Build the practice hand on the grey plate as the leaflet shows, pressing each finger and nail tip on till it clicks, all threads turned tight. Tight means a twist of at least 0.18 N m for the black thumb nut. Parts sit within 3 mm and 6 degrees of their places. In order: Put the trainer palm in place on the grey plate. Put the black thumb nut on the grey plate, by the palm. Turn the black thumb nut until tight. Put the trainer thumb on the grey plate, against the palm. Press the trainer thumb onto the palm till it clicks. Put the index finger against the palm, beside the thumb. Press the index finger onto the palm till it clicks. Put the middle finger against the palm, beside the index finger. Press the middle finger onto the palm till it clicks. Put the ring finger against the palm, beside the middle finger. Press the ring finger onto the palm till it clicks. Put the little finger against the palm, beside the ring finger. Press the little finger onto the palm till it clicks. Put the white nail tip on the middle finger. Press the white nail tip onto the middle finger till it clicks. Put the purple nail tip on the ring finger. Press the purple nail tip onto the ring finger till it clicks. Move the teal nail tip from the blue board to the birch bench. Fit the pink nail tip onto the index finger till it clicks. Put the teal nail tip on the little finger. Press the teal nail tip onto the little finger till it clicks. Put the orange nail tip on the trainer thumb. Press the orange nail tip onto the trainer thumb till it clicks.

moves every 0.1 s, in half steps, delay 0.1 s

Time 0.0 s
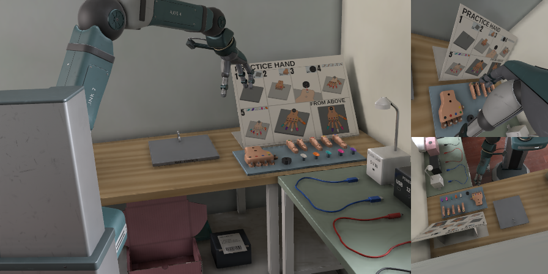C519 R515587607501600500564500577096t515488623i521606624m504606625e442524516

hold
R498500502 B500500499
R494500503 B500500497
R492500505500498500500 B500500493
R491500507 B500500489
R489500509500498500500 B500500485
R483500512500496500500 B500500483
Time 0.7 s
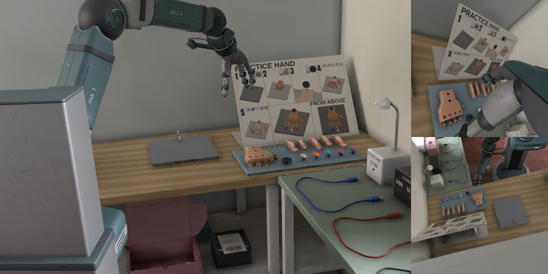C519 R516587606501600500565500576096t515488623i521606624m504606625e443524515

R477500516500494500500 B500500480
R472500521500494500500 B500500479
R468500525500494500500 B500500477
R464500527500492500500 B500500477
R460500530500492500500 B500500476
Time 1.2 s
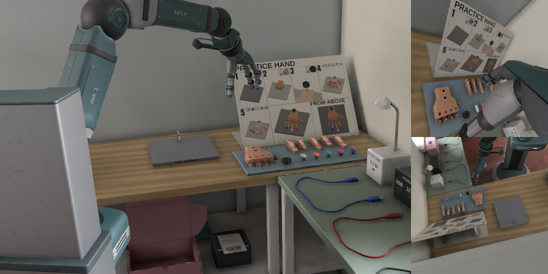C519 R519587604501600500566500575096t515488623i521606624m504606625e444523514

R459500532500492500500 B500500477
R459500532500492500500 B500500478
R459500532500492500500 B500500480
R461500532500492500500 B500500481
R462498529500492500500 B500500484
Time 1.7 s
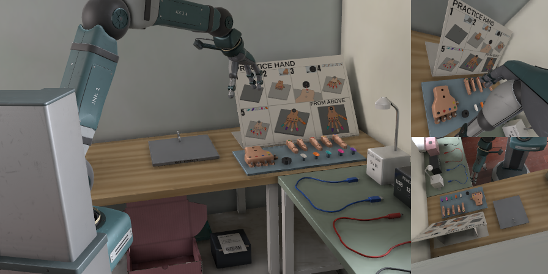C519 R520587603500600500566500575096t515488623i521606624m504606625e445523514

R466500527500492500500 B500500487
R468500523500494500500 B500500491
R474500520500496500500 B500500494
R479498516500496500500
R483500514
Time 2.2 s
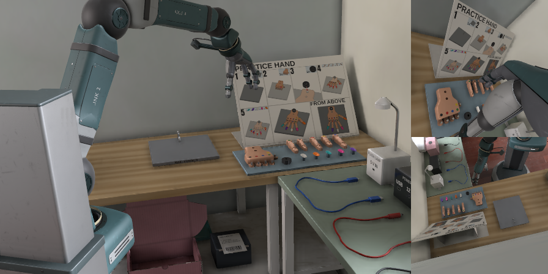C519 R517587605500600500565500576096t515488623i521606624m504606625e444523514

R487500509500498500500
R491500507500498500500
hold
hold
hold
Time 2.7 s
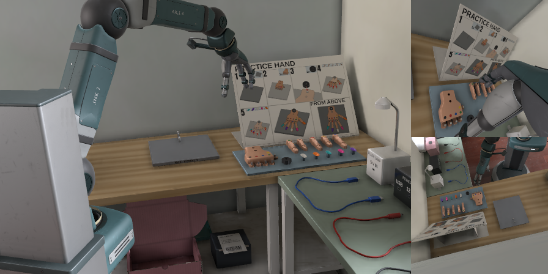C519 R515587607500600500563500578096t515488623i521606624m504606625e444523514

R500498500
R500490500e500490500
R500474500e500472500
R500456500e500458500
R500446500e500454500
R500446500e500456498
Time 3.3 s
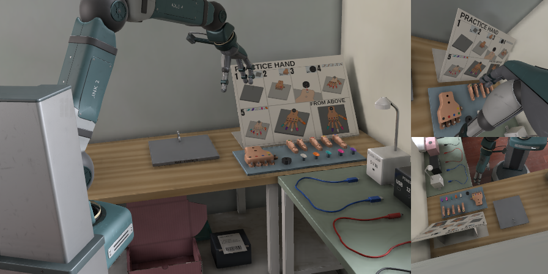C519 R515581607500600500563500578096t515488623i521606624m504606625e444516514

R500452500e500456500
R500456500e500456500
R500460500e500456500
R500468500e500458500
Re500472500
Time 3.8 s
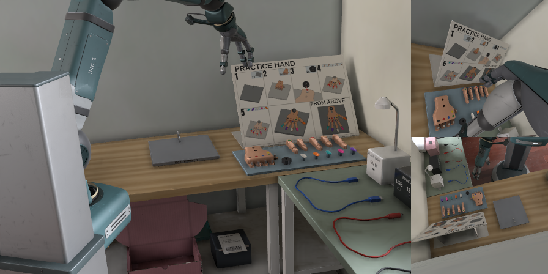C519 R515569607500600500563500578096t515488623i521606624m504606625e444505514

hold
hold
hold
hold
B500500499
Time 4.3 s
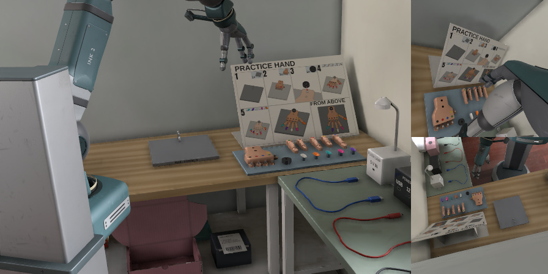C519 R515568607500600500563500578096t515488623i521606624m504606625e444503514

B500500494
B500500485
B500500473
R502500498 B500500462
R502500498 B500500452
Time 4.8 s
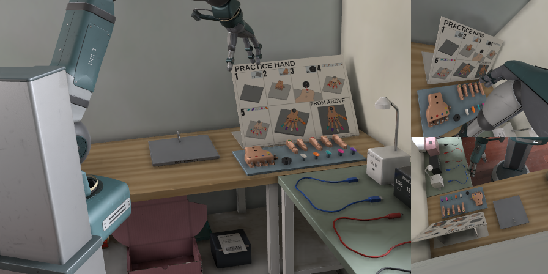C519 R524568600500600500568500573096t515488623i521606624m504606625e447503512

B500500443
R502500500 B500500434
B500500427
R502500498 B500500422
B500500418
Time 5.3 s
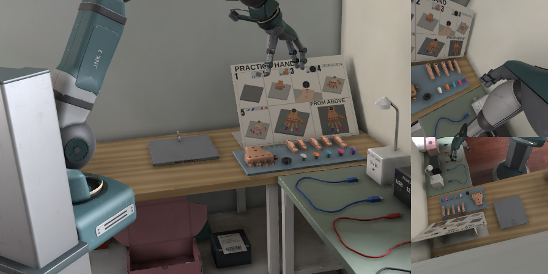C519 R552568571500600500584500555096t515488623i521606624m504606625e456503504

R500498498 B500500416
B500500415
B500500416
B500500418
B500500423
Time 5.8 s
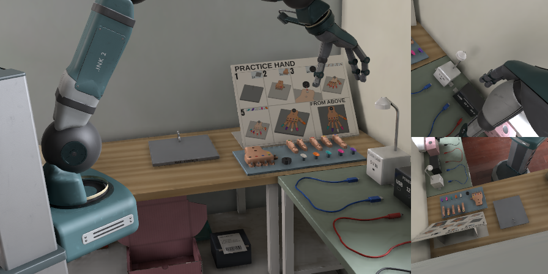C519 R575568526500600500596500528096t515488623i521606624m504606625e464503491

B500500428
R500500500 B500500435
B500500443
B500500452
R500500500 B500500462
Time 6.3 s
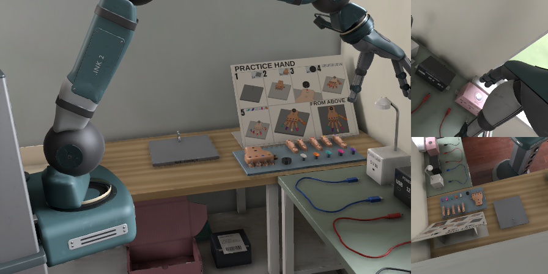C519 R583568490500600500600500506096t515488623i521606624m504606625e467503480

R500500502 B500500474
B500500486
R498500502 B503500493
B512500492
B526500485
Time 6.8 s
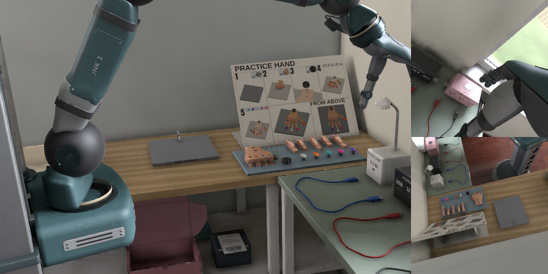C519 R585567481500600500600500500096t515488623i521606624m504606625e469503477

R506502501 B540499477
R506502499 B552499469
B560498464
B564498461
B564498460
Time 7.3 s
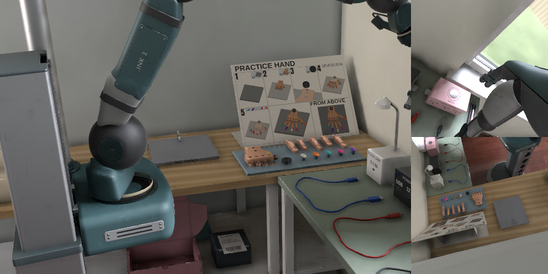C519 R610568471500600500599500489096t515488623i521606624m504606625e494503480

B561498463
B555498467
B545499474
B531499482
R496498502 B516500491
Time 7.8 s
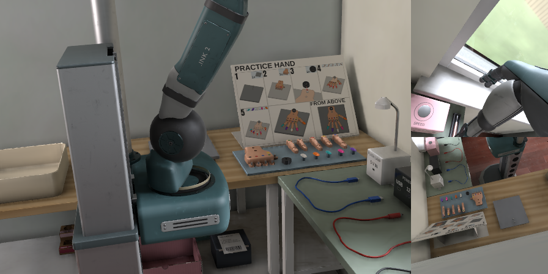C519 R634568459500600500598500479096t515488623i521606624m504606625e518503480

hold
hold
hold
hold
hold
